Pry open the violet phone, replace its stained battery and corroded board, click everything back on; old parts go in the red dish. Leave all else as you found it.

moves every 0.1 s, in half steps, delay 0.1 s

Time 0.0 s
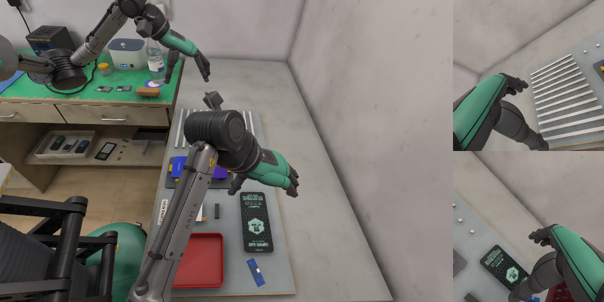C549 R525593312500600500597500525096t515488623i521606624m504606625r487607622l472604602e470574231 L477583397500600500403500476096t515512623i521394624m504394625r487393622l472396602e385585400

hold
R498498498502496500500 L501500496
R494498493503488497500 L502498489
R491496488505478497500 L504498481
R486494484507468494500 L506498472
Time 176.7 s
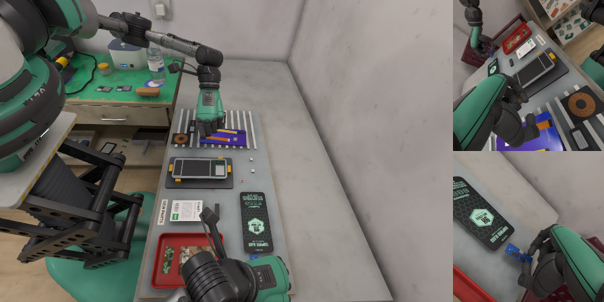C549 R527622275504600501596496528006t518532606i518561608m506545565r490542557l478541552e430578223 L491615372500600501496499600011t517472606i518435608m507456574r490459566l478461559e428571448

R470470560500462500500
R466486569500462502500
R464496571500462502500
R464498571500462500500
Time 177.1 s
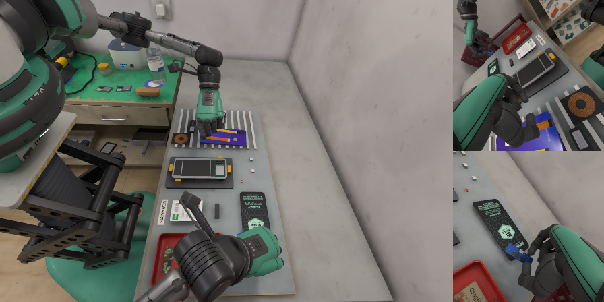C549 R520617289503600502585496553006t518532606i518561608m506545565r490542557l478541552e432578224 L491615372500600501496499600011t517472606i518435608m507456574r490459566l478461559e428572448

R464500571502462500500
R464500573502462502500
R464500571500460502500
R464498571500460500500
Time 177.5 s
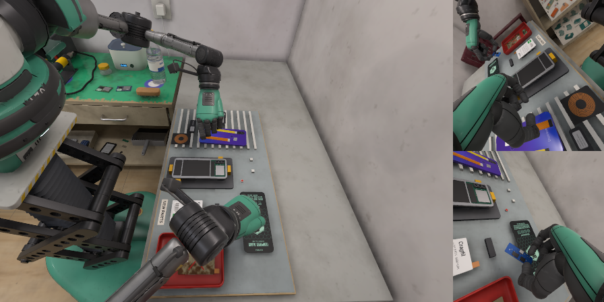C549 R514617302503600503569496573006t518532606i518561608m506545565r490542557l478541552e434580227 L491615372500600501496499600011t517472606i518435608m507456574r490459566l478461559e428571448

R462500571502462500500
R464500571502462500500
R464500571500462500500
R464498571500462500500
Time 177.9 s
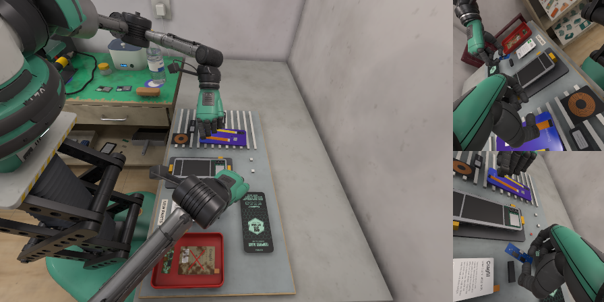C549 R506617318502600503544496590006t518532606i518561608m506545565r490542557l478541552e439583233 L491615372500600501496499600011t517472606i518435608m507456574r490459566l478461559e428571448

R464498571500462502500
R464500571500462502500
R464504571500462500500
R465510567502464500500
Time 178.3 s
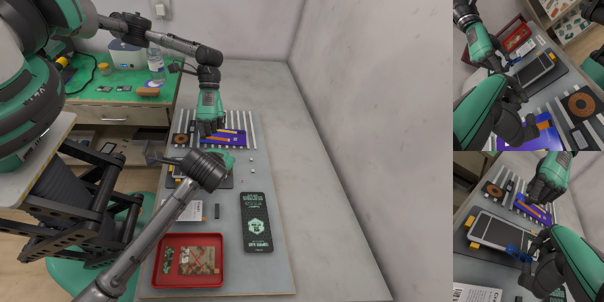C549 R498617333501600503517497599006t518532606i518561608m506545565r490542557l478541552e446585242 L491615372500600501496499600011t517472606i518435608m507456574r490459566l478461559e428571448

R476516548502472500500
R485522526500482500500
R494514509500492500500t498502498
hold
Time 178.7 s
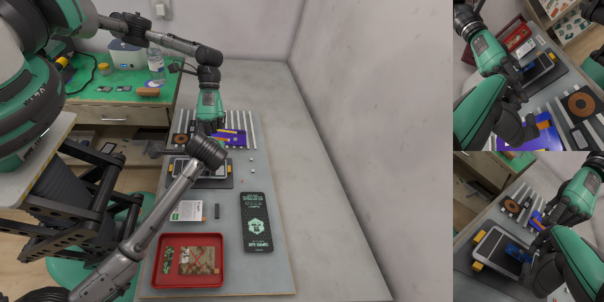C549 R493620344500600504496496600006t518532606i518561608m506545565r490542557l478541552e449587250 L491615372500600500496499600011t517472606i518435608m507456574r490459566l478461559e428571448

R500500500
hold
hold
R500504500
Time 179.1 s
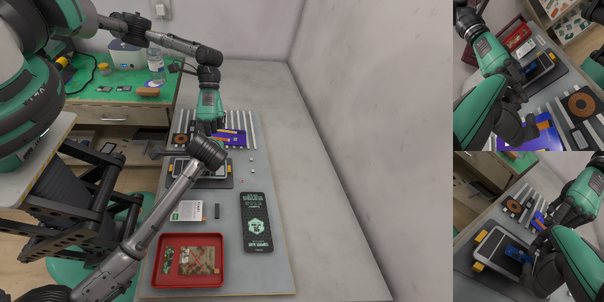C549 R492621344500600504495496600006t517532606i518561608m506545565r490542557l478541552e449587250 L491615372500600500496500600011t517472606i518435608m507456574r490459566l478461559e428571448

R500510500500502500500
R500512500
R500510500
R500508500
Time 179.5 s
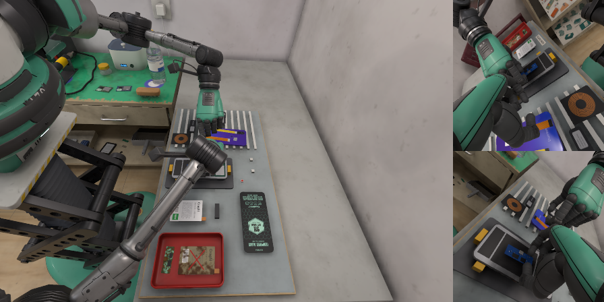C549 R492623344500600504495496600006t517532606i518561608m506545565r490542557l478541552e449588251 L491615372500600500496500600011t517472606i518435608m507456574r490459566l478461559e428571448

hold
R500502500
hold
hold
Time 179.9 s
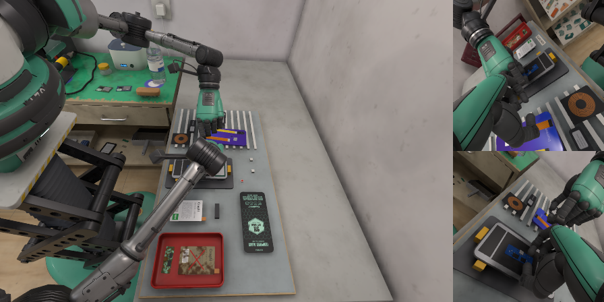C549 R493624344500600504495496600006t517532606i518561608m506545565r490542557l478541552e449588251 L491615372500600500496500600011t517472606i518435608m507456574r490459566l478461559e428571448

hold
Rt500501500i500497499
Rt501500500i500499500
Rt500499500i500501500
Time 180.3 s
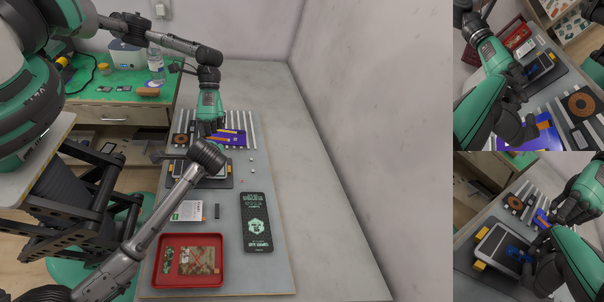C549 R493624344500600504495496600006t517532607i518561609m506545565r490542557l478541552e449588251 L491615372500600500496500600011t517472606i518435608m507456574r490459566l478461559e428571448

Rt500498500i500502500
Rt500497500i500503500
Rt500497500i500505500m500499504r500500502l500500502
Rm500499506r500500504
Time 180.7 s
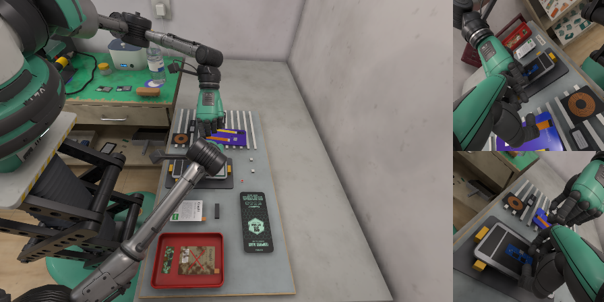C549 R493624344500600504495496600010t517529607i518564609m506545565r490542557l478541552e449588251 L491615372500600500496500600011t517472606i518435608m507456574r490459566l478461559e428571448

Rm500500506l501497503
Ri499500499m500500505r500498505l501498503
Rl501499503
Rm500500502r500498503l500500502
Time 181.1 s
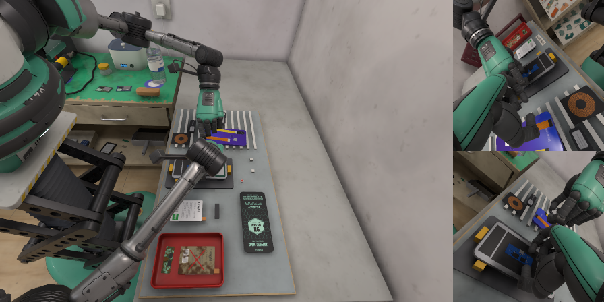C549 R493624344500600504495496600012t517528606i517566608m506544572r490541563l479539556e449588251 L491615372500600500496500600011t517472606i518435608m507456574r490459566l478461559e428571448

Rm500500502r500500502l500500502
Rl500500502
R500496500r500500501
R500494500l500500501
R500482500
R500464498502500500500
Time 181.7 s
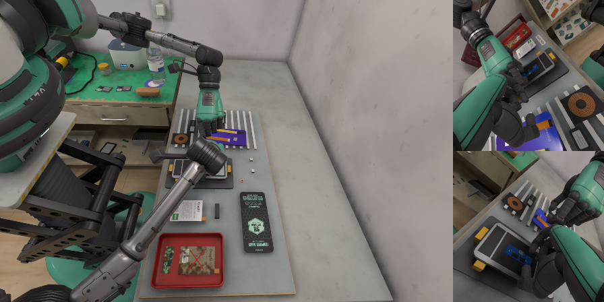C549 R493623344500600504495496600012t517528606i517566608m506544574r490540566l478539559e449588251 L491615372500600500496500600011t517472606i518435608m507456574r490459566l478461559e428572448

R509444486504500501500e511478483
R521432465506500501500
R535430445510500500500 L500500490
R544442429511500502500 L502502471
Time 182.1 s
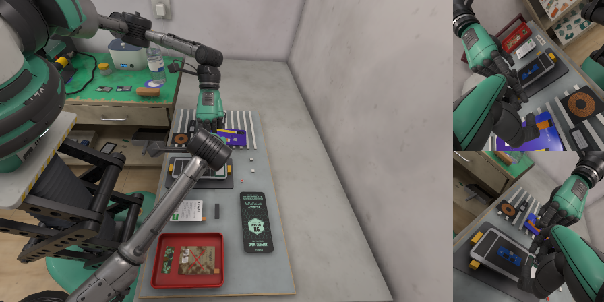C549 R495613341500600507496493600012t517528606i517566608m506544574r490540566l478539559e450584247 L491615372500600500496500600011t517472606i518435608m507456574r490459566l478461559e428571448

R549452422511502502500 L503506448
R550456420510502500500 L503510428498498500500
R550456420508500500500 L504510413
R548456420509500502500 L503510409
